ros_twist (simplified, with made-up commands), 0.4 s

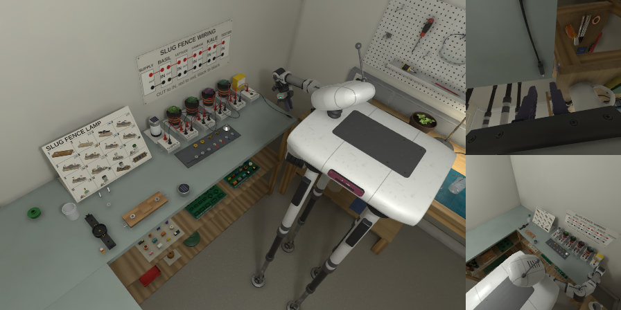R 555 -438 918, -54 -5 -84, 11 -99 -1, 24. Base. Camera -95 968 2166, 39 -53 -76, -74 -67 9

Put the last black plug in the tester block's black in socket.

twist: {linear: {x: -0.005, y: -0.001, z: -0.077}, angular: {x: 0.00, y: 0.00, z: -0.03}}
gripper: {position: 0.024}
cmd_vel: {linear: {x: 0.000, y: 0.000}, angular: {z: 0.000}}
